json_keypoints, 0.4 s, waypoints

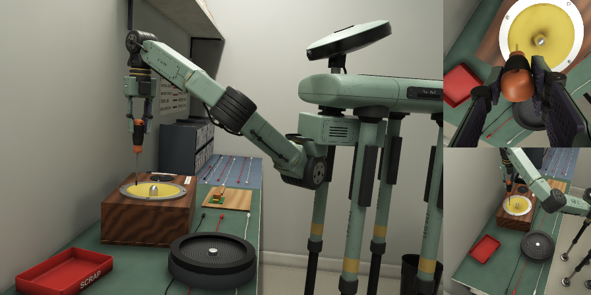R 741 -22 334, 0 0 -100, -88 -47 -1, 31. Base. Camera 616 1117 462, -11 -98 -15, -99 10 7
{"arm": {"points": [740.2, -22.9, 454.2, 763.4, -10.4, 334.3, 718.1, -34.5, 334.0]}, "base": [0.0, 0.0, 0.000]}

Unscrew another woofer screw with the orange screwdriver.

{"arm": {"points": [716.3, -3.7, 451.0, 725.4, -8.5, 331.0, 707.9, 1.0, 331.0]}, "base": [-0.4, 0.5, 0.000]}
